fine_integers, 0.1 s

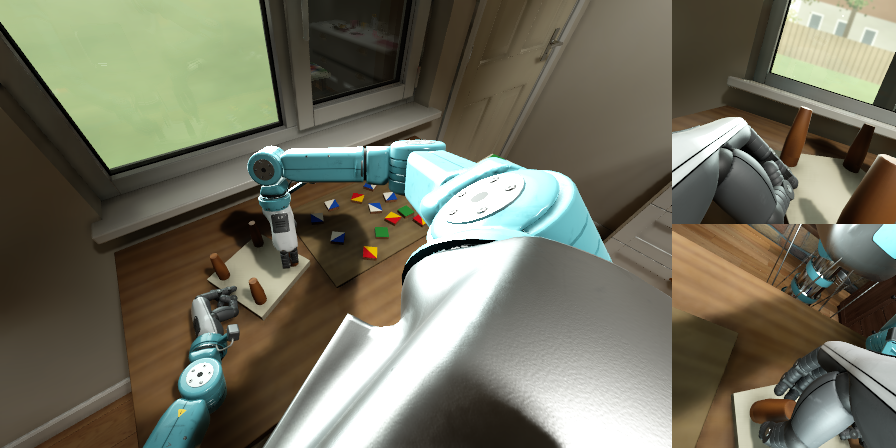R 414 -350 865, 19 -22 -96, -63 72 -29, 32, tips 15 23 124, 21 70 125, 4 70 125. L 484 -205 811, 17 -87 -46, -98 -11 -16, 0, tips 21 -44 80, 17 -50 125, 6 -43 74. Base. Head -57 47. Camera 102 -67 1384, 37 -58 -73, -84 -54 0
41402,-34984,86478,-10582,28195,-4156,3194,1495,2345,12412,2096,7043,12535,378,7036,12517,48437,-20540,81088,16161,-15965,11482,0,2088,-4422,8039,1688,-4964,12506,622,-4331,7425,0,0,0,-10032,8127

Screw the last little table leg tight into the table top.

41632,-35053,86390,-16240,24734,-3650,2131,1514,2950,12411,2096,6436,12532,378,6659,12468,48654,-19931,79963,16402,-16000,11302,0,2155,-4474,8070,1374,-5950,12631,623,-4331,7415,-5,-9,-3,-10027,8127
